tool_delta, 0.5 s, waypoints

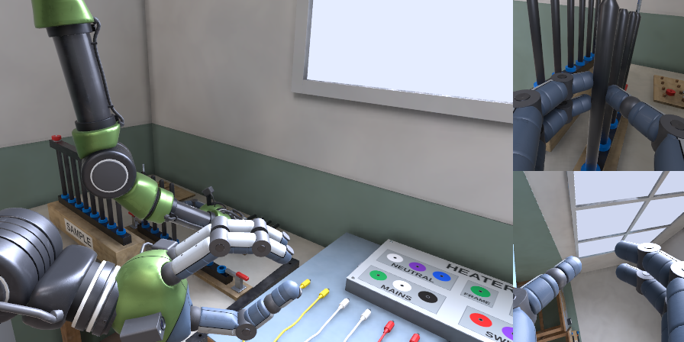R 26 197 285, 96 -25 7, -25 -97 -2, 30, tips 0 -24 146, 12 23 147, -12 23 147. L -219 463 968, -94 0 35, 35 0 94, 8, tips 0 13 144, 12 -11 146, -12 -11 146. Base. Camera 619, 1 34 94, 100 -3 0

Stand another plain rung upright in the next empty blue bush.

R500500500t500500500i500500500m500500500 L495499499500500500492t500485494i500514494m500514494
